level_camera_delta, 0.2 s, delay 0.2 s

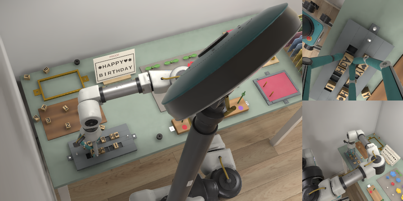R -74 1526 648, 1 100 -2, -40 3 92, 16, tips 0 -31 201, 6 3 200, -6 3 200. Base. Camera 1572, 10 86 50, 99 -11 0

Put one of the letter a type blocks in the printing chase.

R499514500500500500485t500505500i498497499m502496499
